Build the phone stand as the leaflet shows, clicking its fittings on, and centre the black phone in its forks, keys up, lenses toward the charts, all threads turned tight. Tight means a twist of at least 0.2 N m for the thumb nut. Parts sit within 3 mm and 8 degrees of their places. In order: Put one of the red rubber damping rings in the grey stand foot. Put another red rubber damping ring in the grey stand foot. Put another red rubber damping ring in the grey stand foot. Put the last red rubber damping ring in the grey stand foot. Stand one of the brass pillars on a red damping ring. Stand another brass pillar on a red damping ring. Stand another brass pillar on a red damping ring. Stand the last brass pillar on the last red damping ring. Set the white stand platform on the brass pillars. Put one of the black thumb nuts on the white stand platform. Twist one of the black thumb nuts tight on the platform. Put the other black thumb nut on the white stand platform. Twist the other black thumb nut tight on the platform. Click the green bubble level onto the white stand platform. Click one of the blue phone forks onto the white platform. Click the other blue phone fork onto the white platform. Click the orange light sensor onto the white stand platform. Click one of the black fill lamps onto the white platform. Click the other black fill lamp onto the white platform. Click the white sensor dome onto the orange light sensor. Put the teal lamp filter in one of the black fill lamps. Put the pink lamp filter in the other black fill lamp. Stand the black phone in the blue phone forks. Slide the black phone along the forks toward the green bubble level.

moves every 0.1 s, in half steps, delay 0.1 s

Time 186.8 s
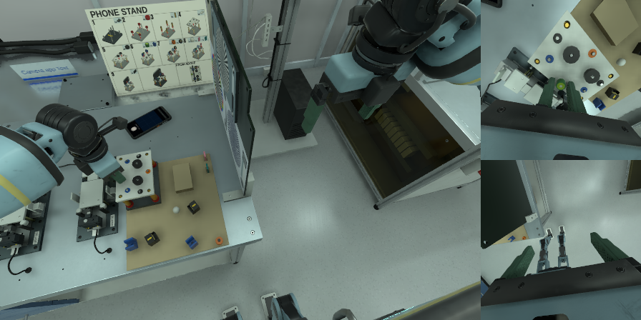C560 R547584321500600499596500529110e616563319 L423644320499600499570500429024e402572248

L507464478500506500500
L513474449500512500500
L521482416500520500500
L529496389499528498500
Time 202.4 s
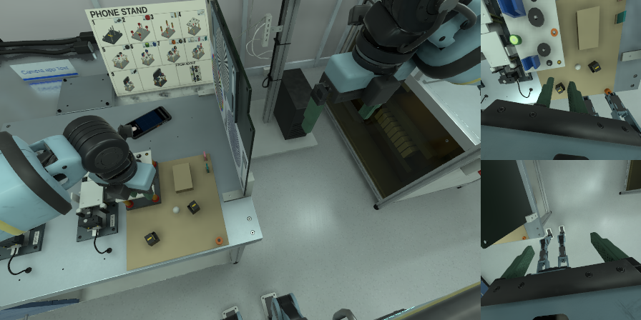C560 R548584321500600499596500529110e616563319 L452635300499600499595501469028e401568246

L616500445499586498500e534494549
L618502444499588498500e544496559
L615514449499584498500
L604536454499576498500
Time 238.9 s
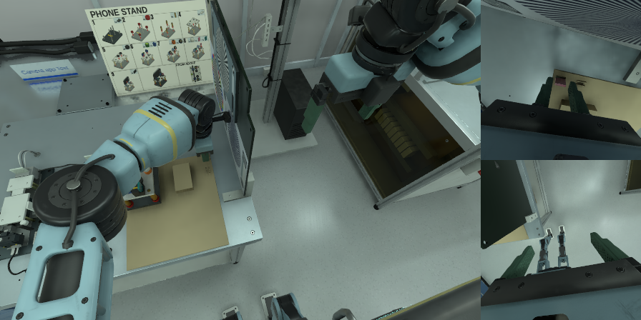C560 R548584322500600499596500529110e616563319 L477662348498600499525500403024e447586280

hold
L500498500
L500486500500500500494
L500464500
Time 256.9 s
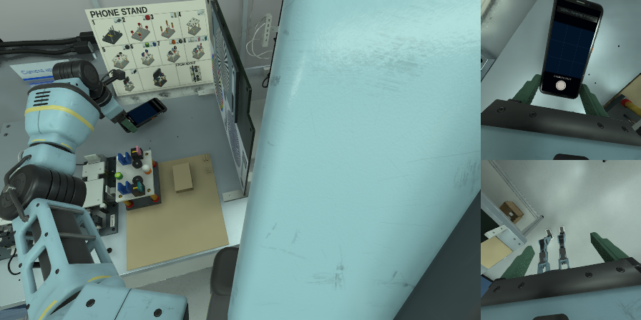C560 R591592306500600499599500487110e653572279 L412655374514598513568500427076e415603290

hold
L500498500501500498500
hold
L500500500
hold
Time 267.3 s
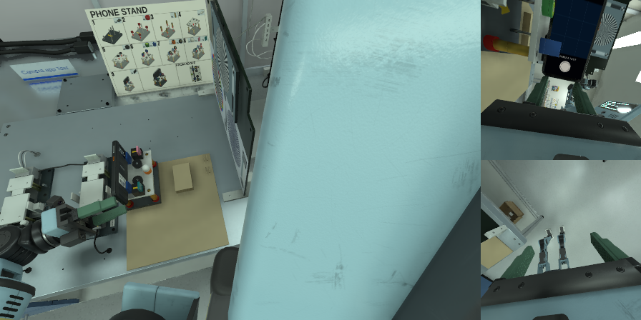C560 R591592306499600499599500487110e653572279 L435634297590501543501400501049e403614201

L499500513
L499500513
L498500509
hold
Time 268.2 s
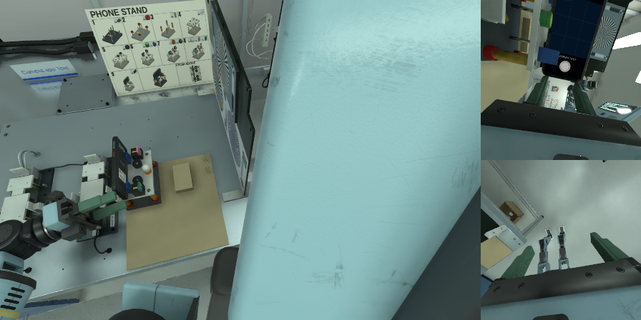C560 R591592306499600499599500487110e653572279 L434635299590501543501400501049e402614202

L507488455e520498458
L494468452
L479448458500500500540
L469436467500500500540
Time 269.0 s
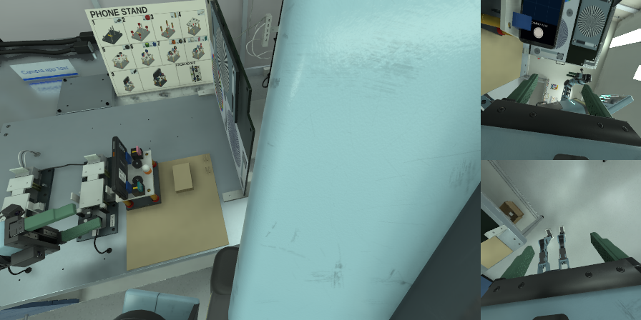C560 R591592306499600499599500487110e653572279 L427616285590502543502400501090e405606190

hold
L500498500
hold
hold
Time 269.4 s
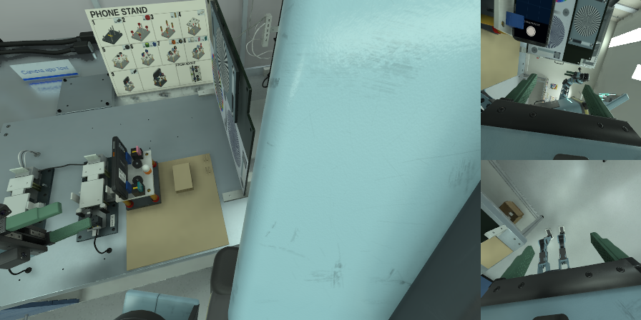C560 R591592306499600499599500487110e653572279 L425614284590502543502400501090e405606190

hold
hold
hold
hold
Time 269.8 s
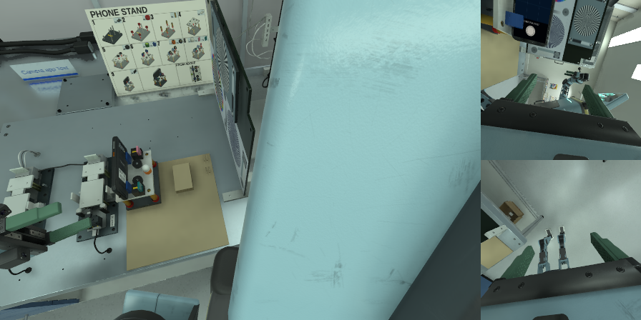C560 R591592306499600499599500487110e653572279 L425614284590502543502400501090e405606190

hold
hold
hold
hold
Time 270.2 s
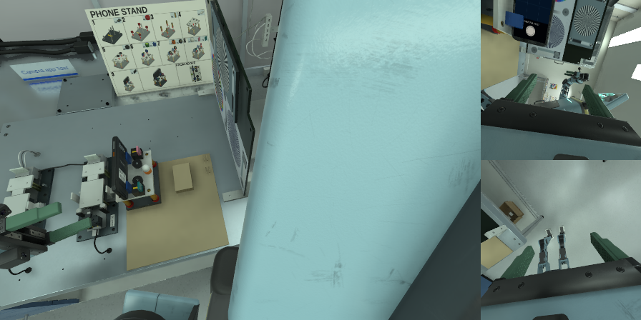C560 R591592306499600499599500487110e653572279 L425614284590502543502400501090e405606190

done
